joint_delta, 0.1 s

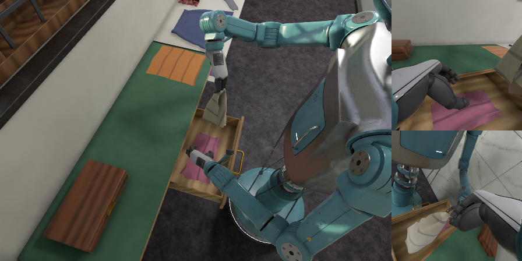R joints 63 20 -44 86 89 -101 -60, 446 -76 1053, 0 0 -100, -44 90 0, 0, tips 17 41 123, 22 55 125, 4 57 125. L joints 10 28 -34 96 42 -30 40, 445 80 824, 1 -71 -71, -100 -1 0, 51, tips 15 -14 124, 21 -80 125, 4 -80 125. Torso joints 372. Base. Camera 377 526 1696, 12 -52 -85, -96 -29 4

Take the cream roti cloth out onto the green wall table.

R542500453461548492436500t500513495i499490496m500495498 L500500502504498497502501t500500500i500500500m500500500 T498 B500500500
